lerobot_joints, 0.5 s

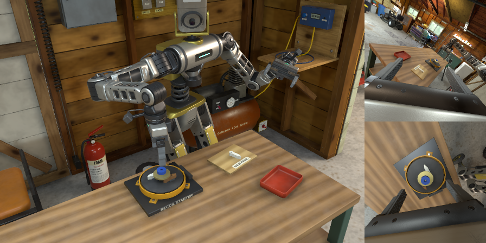R joints 123 90 -112 94 -90 101 125, 352 -519 153, 0 0 -100, -86 52 0, 102. L joints 21 32 -3 118 -78 65 -22, 431 108 236, 28 -96 -7, -90 -29 32, 110. Torso joints 409. Base. Camera 1015 -1079 745, -61 62 -49, 73 69 -4
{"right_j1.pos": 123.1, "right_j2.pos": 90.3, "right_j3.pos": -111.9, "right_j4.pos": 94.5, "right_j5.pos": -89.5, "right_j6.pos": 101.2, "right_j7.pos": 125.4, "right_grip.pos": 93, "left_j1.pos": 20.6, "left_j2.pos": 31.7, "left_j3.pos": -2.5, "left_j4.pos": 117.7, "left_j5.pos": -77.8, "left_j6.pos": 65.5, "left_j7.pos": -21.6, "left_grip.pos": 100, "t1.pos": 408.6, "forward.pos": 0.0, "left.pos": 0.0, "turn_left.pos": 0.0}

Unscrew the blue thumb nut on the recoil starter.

{"right_j1.pos": 116.1, "right_j2.pos": 90.7, "right_j3.pos": -115.6, "right_j4.pos": 95.6, "right_j5.pos": -90.5, "right_j6.pos": 90.6, "right_j7.pos": 126.1, "right_grip.pos": 43, "left_j1.pos": 20.6, "left_j2.pos": 31.7, "left_j3.pos": -2.5, "left_j4.pos": 117.7, "left_j5.pos": -77.8, "left_j6.pos": 65.5, "left_j7.pos": -21.6, "left_grip.pos": 100, "t1.pos": 408.6, "forward.pos": 0.0, "left.pos": 0.0, "turn_left.pos": 0.0}
